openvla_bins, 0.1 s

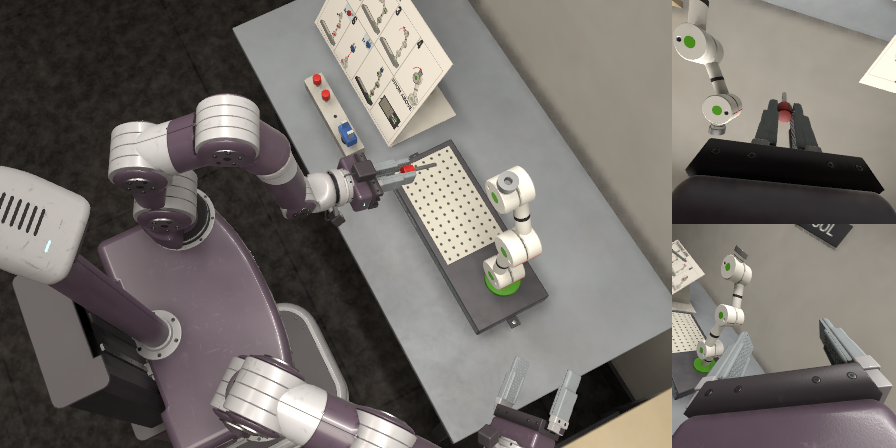R 333 237 1144, 41 -89 22, 53 4 -85, 94. L 130 -99 1356, 91 -23 35, -38 -82 42, 20. Base. Camera 1619, -5 -34 -94

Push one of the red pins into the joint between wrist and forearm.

128 128 128 128 128 128 255 134 138 113 135 137 121 0 128 128 128
